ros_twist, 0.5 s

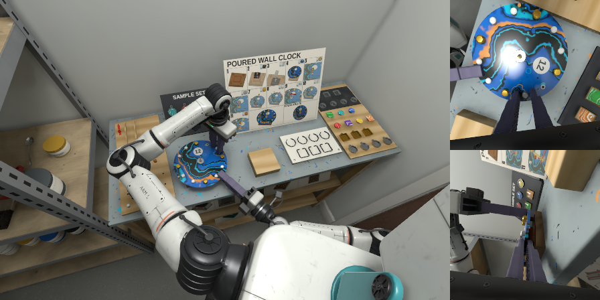R 336 309 42, 39 92 0, 0 0 -100, 6. L 432 368 60, 0 1 -100, 38 93 0, 24. Base. Camera 23 207 744, 51 16 -85, 36 -93 4

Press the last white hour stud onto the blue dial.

right_twist: {linear: {x: 0.000, y: 0.000, z: 0.000}, angular: {x: 0.00, y: 0.00, z: 0.00}}
right_gripper: {position: 0.000}
left_twist: {linear: {x: -0.026, y: 0.066, z: 0.047}, angular: {x: 0.00, y: 0.00, z: 0.00}}
left_gripper: {position: 0.024}
cmd_vel: {linear: {x: 0.000, y: 0.000}, angular: {z: 0.000}}
